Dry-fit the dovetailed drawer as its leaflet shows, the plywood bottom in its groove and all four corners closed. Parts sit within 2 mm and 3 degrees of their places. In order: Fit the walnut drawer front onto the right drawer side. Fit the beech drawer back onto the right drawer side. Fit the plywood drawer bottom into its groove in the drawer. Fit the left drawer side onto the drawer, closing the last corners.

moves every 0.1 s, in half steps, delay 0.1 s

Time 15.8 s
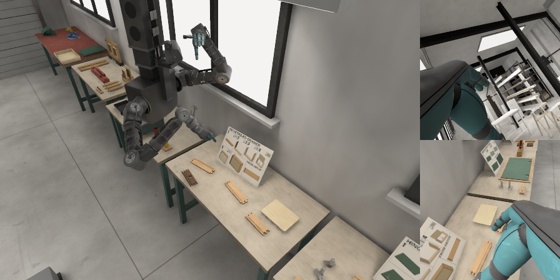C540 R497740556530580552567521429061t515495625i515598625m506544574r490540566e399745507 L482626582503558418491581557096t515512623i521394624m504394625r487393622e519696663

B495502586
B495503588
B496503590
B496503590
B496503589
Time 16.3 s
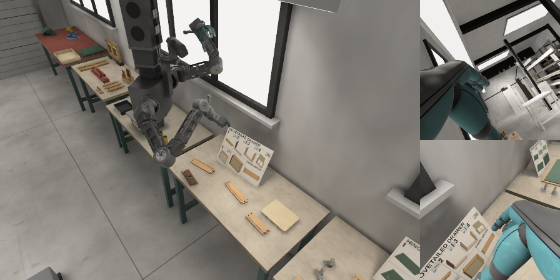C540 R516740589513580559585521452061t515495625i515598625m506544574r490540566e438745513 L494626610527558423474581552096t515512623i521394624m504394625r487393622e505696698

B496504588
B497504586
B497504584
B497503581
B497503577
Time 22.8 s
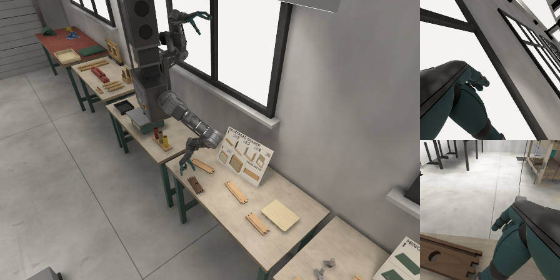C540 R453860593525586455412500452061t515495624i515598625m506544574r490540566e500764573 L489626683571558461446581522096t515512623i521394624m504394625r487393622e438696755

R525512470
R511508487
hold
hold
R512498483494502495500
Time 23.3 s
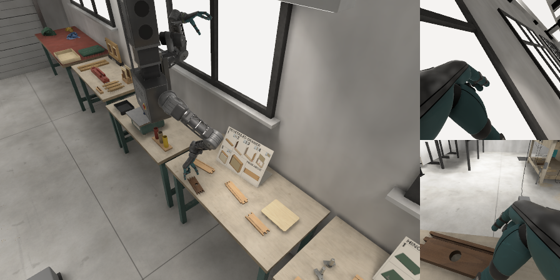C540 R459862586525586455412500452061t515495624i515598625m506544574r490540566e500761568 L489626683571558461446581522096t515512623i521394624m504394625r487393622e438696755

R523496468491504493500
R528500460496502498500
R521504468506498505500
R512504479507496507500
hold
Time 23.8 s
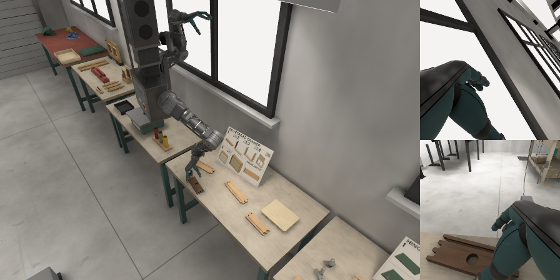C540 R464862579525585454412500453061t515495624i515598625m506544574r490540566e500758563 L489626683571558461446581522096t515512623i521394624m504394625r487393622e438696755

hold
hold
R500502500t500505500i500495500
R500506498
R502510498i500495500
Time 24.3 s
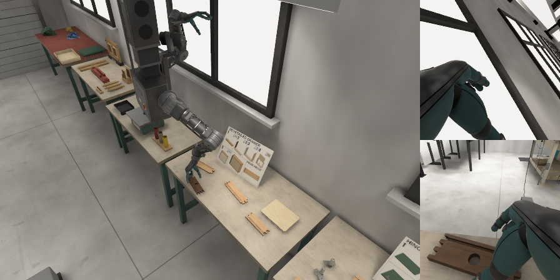C540 R464863578525586455412500452057t515498625i515596625m506544574r490540566e500757562 L489626683571558461446581522096t515512623i521394624m504394625r487393622e438696755

R502510496t500502500i500497500
R502510496t500510501i500489501m500500498r500500498
R500512496t500504500i500496500m501500500r500500499
R502512496t500500499i500502500m500500501r500500501e499502510
R502512498t500496499r500500501
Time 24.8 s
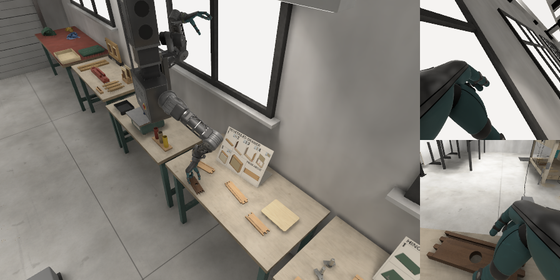C540 R464865577525586455412500452044t515506625i515587626m506544573r490540565e500759563 L489626683571558461446581522096t515512623i521394624m504394625r487393622e438696755

R502512498
R500512498
R500510498
R502512500
R500514500
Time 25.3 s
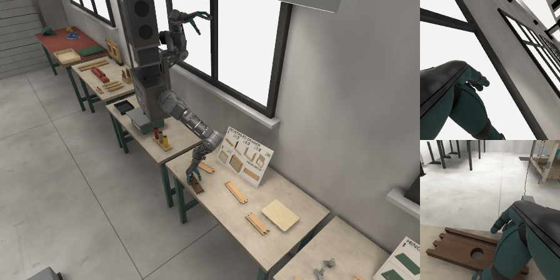C540 R465868577525586455412500452051t515502624i515592626m506544575r490540566e499759565 L489626683571558461446581522096t515512623i521394624m504394625r487393622e438696756

R500512500
R500512500
R500512500
R498512500
R500500500t499500500
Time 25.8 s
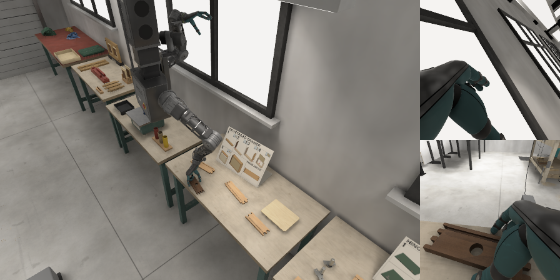C540 R465871577525586455412500452051t517502624i515592626m506544575r490540566e499761566 L489626683571558461446581522096t515512623i521394624m504394625r487393622e438695756

hold
Rt498500500
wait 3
Rt499504501i500499500
Rt499506500i500496500
R500500498
Ri500496500
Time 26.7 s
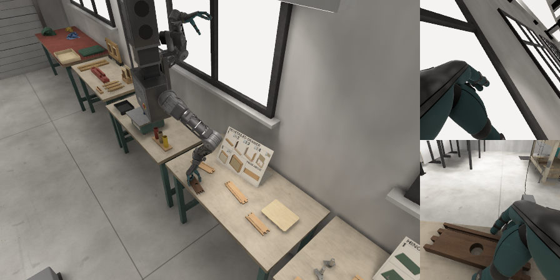C540 R465871577525586455412500452048t516504625i515590626m506544575r490540566e499761566 L489626683571558461446581522096t515512623i521394624m504394625r487393622e438695756

Rt500505500i500496500
R500500500t500505500i500496500
Ri500496500
Rt499504500i500496500
Rt499504500i500496500
Rt499504500i500496500
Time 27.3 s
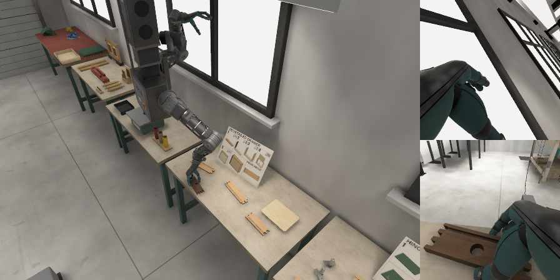C540 R465871577525586455412500452038t516511624i515583626m506544575r490540566e499761566 L489626683571558461446581522096t515512623i521394624m504394625r487393622e438696756

Ri500501500
Ri500497500m500500499
Rt500508499i501492499m500500497r500500498
Rt500512499i501486499r500500497
Rm500500497
Rt501514499i501486499m500500497r500500497
Rm500500497r500500497
Ri501487498m500500497
Rm500500497r500501497
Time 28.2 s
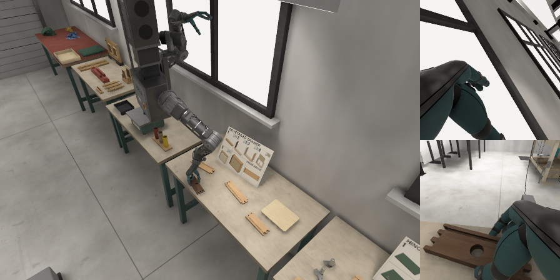C540 R465871577525586455412500452035t516512624i515580626m506544570r490540562e499761566 L489626683571558461446581522096t515512623i521394624m504394625r487393622e438696756

R500500500
R500494500t500514498m500500497r500501497
R500484500
R499470506503502506500m500500497r500501498
R499458516509502515500
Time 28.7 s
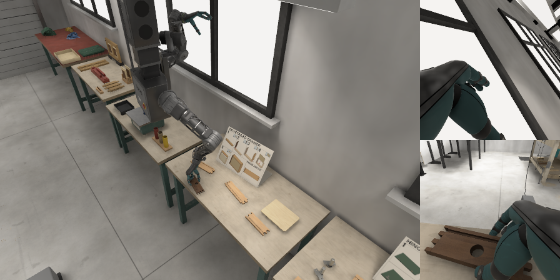C540 R465869577524586455412500452035t515513624i515580625m506544565r490542557e499760565 L489626683571558461446581522096t515512623i521394624m504394625r487393622e438696756

R499444536516502524500
R499436558521500532500t501514499m500501499r500501499
R499426578529498539500
R500420588534496541500
R502412589538496542500
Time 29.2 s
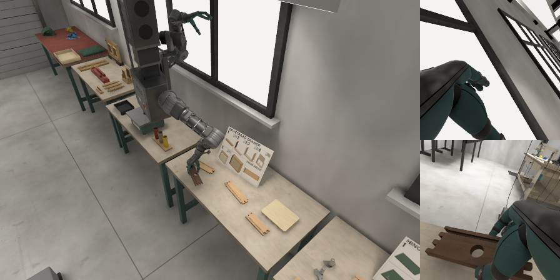C540 R463853591501596472414486450035t515512624i515580625m506545563r490543556e501752559 L489626683571558461446581522096t515512623i521394624m504394625r487393622e438696756

R504408589539496540500
R508402587541494538500
R510400583541494536500
R513396578541494534500
R513396576541494532500e509468495
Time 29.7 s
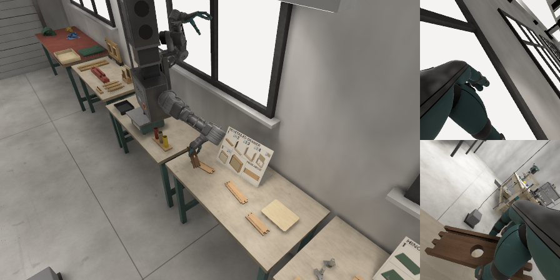C540 R464829614469595506423478439035t515512624i515580625m506545563r490543556e503742555 L489626683571558461446581522096t515512623i521394624m504394625r487393622e438696756

R515394574543494532500
R518392570543494530500
R518390566546494528500
R518392562548494526500
R519406554546494524500
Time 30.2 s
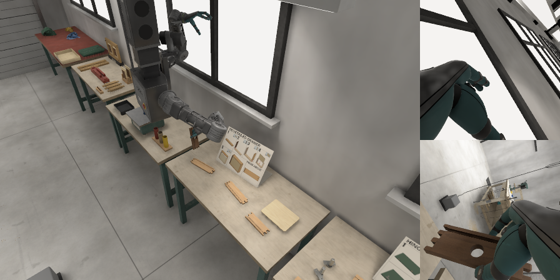C540 R467800633445575536432486428035t515512624i515580625m506545563r490543556e505735554 L489626683571558461446581522096t515512623i521394624m504394625r487393622e438696756

R516426542542494522500
R511456529533496515500
R507484515525496510500
R503500506514498505500
hold
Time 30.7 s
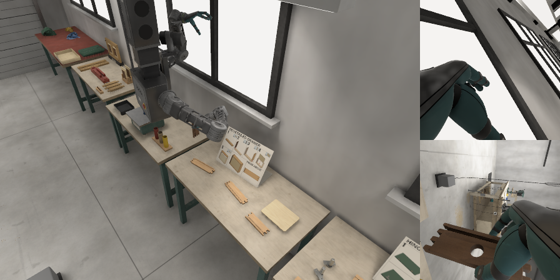C540 R469786642433553553437499422035t515512624i515580625m506545563r490543556e505734553 L489626683571558461446581522096t515512623i521394624m504394625r487393622e438696756

R500500500502500500500
hold
R500500500
hold
B501496496
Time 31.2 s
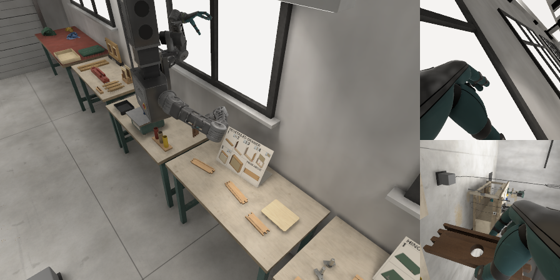C540 R469786642433552554437500422035t515512624i515580625m506545563r490543556e505734553 L489626683571558461446581522096t515512623i521394624m504394625r487393622e438696756

B503486487
B505472475
B507458464
B510447455
B514440448
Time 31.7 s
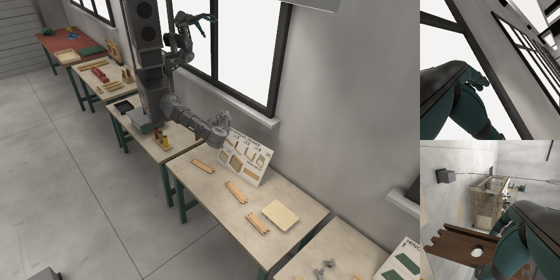C540 R476786627438552559432500427035t515512624i515580625m506545563r490543556e505734539 L499626666568558455448581526096t515512623i521394624m504394625r487393622e451696745

B517436444
B520436443
B522439445
B522445450
B520454457
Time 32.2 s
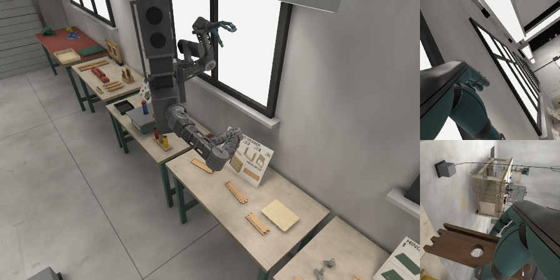C540 R495786588450552570419500442035t515512624i515580625m506545563r490543556e505734496 L524626622558558443454581536096t515512623i521394624m504394625r487393622e491695709

B516465466
B511479478
B505493490
Rt502514499
hold
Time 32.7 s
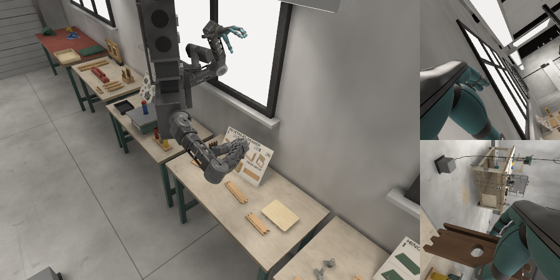C540 R501786571457552574414500449035t515512624i515580625m506545563r490543556e503734475 L533626602553558438458581540096t515512623i521394624m504394625r487393622e512695688

hold
hold
hold
hold
hold
R500506500t499514498 L500506500
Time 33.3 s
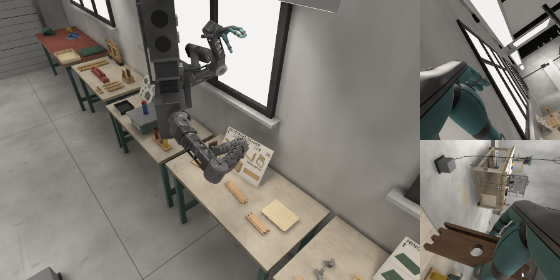C540 R501786571456552574414500449035t517513625i515580625m506545563r490543556e502734476 L533626603553558438457581540096t515512623i521394624m504394625r487393622e511696689

R500516500e500518500 L500516500e500518500
R500530500e500532500 L500532500e500532500
R500542500e500544500 L500544500e500544500
R500552500e500546502 L500552500e502550502
R500552500e500544502 L500550500e502550502
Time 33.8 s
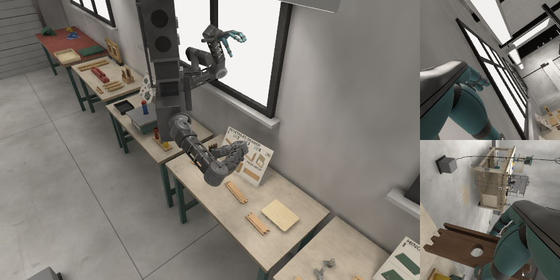C540 R501793571456552574414500449035t516513624i515580625m506545563r490543556e502740476 L533633603553558438457581540096t515512623i521394624m504394625r487393622e512701689

R500542500e502540500 L500542500e500542502
R502542500e502542500 L502542502e498542502
R500544500e500546500 L502544500e500544500
R498542500e500544500 L500542500e500542498
R500542500e500544500 L500542500e500544500
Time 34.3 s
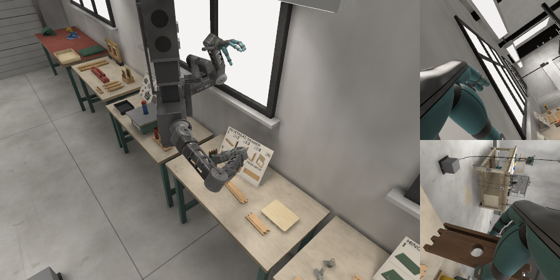C540 R501805571456552574414500449035t516513624i515580625m506545563r490543556e503751476 L533645603553558438457581540096t515512623i521394624m504394625r487393622e512713689

R502544500e500546500 L500544500e500546500
R500546500e500546500 L500546500e500546500
R500546500e500546500 L500546500e500546500
R500546500e500546500 L500546500e500546500
R500542500e500544500 L500544500e500544500
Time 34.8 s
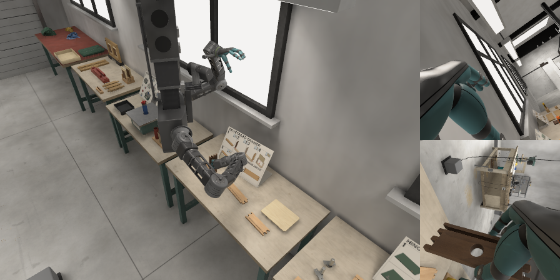C540 R501817571456552574414500449035t516513624i515580625m506545563r490543556e503763476 L533657603553558438457581540096t515512623i521394624m504394625r487393622e512725689

R500540500e500542500 L500540500e500542500
R500534500e500538498 L500534500e498534498
R500522500e498530498 L500522500e498524496
hold
hold
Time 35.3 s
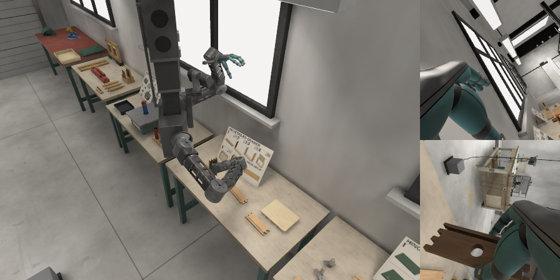C540 R501825571456552574414500449035t516513624i515580625m506545563r490543556e503773476 L533665603553558438457581540096t515512623i521394624m504394625r487393622e512734689

hold
hold
hold
R516518501502502496500
R536538503505502494500
R564554508507502493500
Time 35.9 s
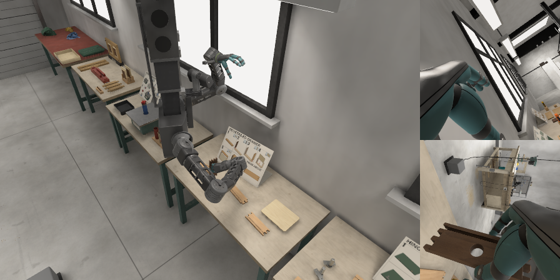C540 R502826571457552574414501449035t516513624i515580625m506545563r490543556e503773476 L533665603553558438457581540096t515512623i521394624m504394625r487393622e512734689

R583558512505502494500
R595552513500500498500
R591542512496498504500
R571532511493496505500
R547526508493496505500
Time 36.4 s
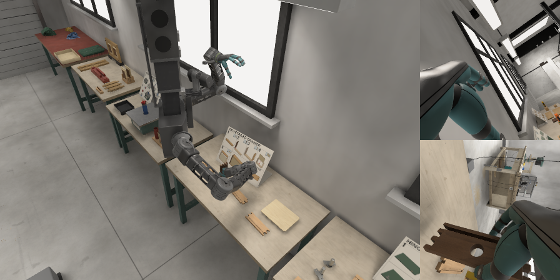C540 R522838574458551575414504449035t516513624i515580625m506545563r490543556e512780487 L533665603553558438457581540096t515512623i521394624m504394625r487393622e512734689

R522518504
hold
hold
hold
R498504500502502498500
